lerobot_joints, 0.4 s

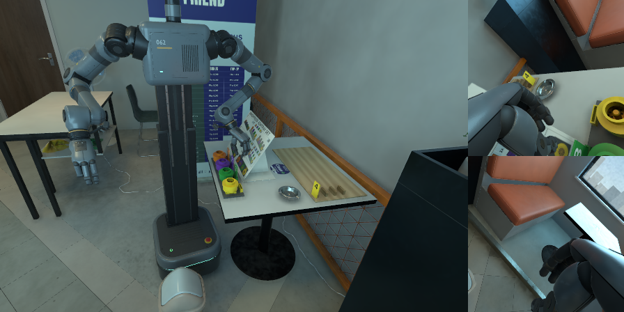R joints -37 47 -3 128 26 -46 18, 374 -369 990, -1 -2 -100, 100 9 -1, 34, tips 17 22 123, 26 72 125, 6 72 124, -13 40 67. L joints -21 64 -65 127 -32 -80 126, 233 263 917, 2 2 -100, -75 -67 -3, 16, tips 16 -31 123, 25 -63 124, 6 -63 124, -13 -40 66. Torso joints 867. Base. Camera 1210 -183 1484, -81 34 -48, 37 93 5
{"right_j1.pos": -36.9, "right_j2.pos": 46.9, "right_j3.pos": -2.6, "right_j4.pos": 128.5, "right_j5.pos": 26.3, "right_j6.pos": -46.3, "right_j7.pos": 18.1, "right_grip.pos": 35, "right_thumb_x.pos": 16.9, "right_thumb_y.pos": 21.7, "right_thumb_z.pos": 123.3, "right_index_x.pos": 25.8, "right_index_y.pos": 72.1, "right_index_z.pos": 124.9, "right_middle_x.pos": 5.6, "right_middle_y.pos": 71.9, "right_middle_z.pos": 124.3, "right_ring_x.pos": -13.1, "right_ring_y.pos": 40.3, "right_ring_z.pos": 66.7, "left_j1.pos": -21.1, "left_j2.pos": 64.3, "left_j3.pos": -64.6, "left_j4.pos": 127.4, "left_j5.pos": -31.8, "left_j6.pos": -80.3, "left_j7.pos": 125.6, "left_grip.pos": 17, "left_thumb_x.pos": 16.5, "left_thumb_y.pos": -30.7, "left_thumb_z.pos": 123.0, "left_index_x.pos": 25.0, "left_index_y.pos": -63.3, "left_index_z.pos": 124.4, "left_middle_x.pos": 5.6, "left_middle_y.pos": -63.3, "left_middle_z.pos": 124.3, "left_ring_x.pos": -13.1, "left_ring_y.pos": -39.9, "left_ring_z.pos": 66.4, "t1.pos": 867.4, "forward.pos": 0.0, "left.pos": 0.0, "turn_left.pos": 0.0}

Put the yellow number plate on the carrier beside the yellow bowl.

{"right_j1.pos": -36.9, "right_j2.pos": 46.9, "right_j3.pos": -2.6, "right_j4.pos": 128.6, "right_j5.pos": 26.3, "right_j6.pos": -46.4, "right_j7.pos": 18.1, "right_grip.pos": 36, "right_thumb_x.pos": 17.1, "right_thumb_y.pos": 21.5, "right_thumb_z.pos": 123.5, "right_index_x.pos": 25.9, "right_index_y.pos": 72.6, "right_index_z.pos": 124.8, "right_middle_x.pos": 5.6, "right_middle_y.pos": 72.0, "right_middle_z.pos": 124.3, "right_ring_x.pos": -13.3, "right_ring_y.pos": 40.3, "right_ring_z.pos": 66.8, "left_j1.pos": -15.6, "left_j2.pos": 77.9, "left_j3.pos": -57.6, "left_j4.pos": 132.2, "left_j5.pos": -21.7, "left_j6.pos": -66.2, "left_j7.pos": 116.2, "left_grip.pos": 17, "left_thumb_x.pos": 16.7, "left_thumb_y.pos": -31.4, "left_thumb_z.pos": 123.0, "left_index_x.pos": 24.9, "left_index_y.pos": -63.9, "left_index_z.pos": 124.4, "left_middle_x.pos": 5.6, "left_middle_y.pos": -63.9, "left_middle_z.pos": 124.3, "left_ring_x.pos": -13.3, "left_ring_y.pos": -40.0, "left_ring_z.pos": 65.7, "t1.pos": 867.0, "forward.pos": 0.0, "left.pos": 0.0, "turn_left.pos": 0.0}
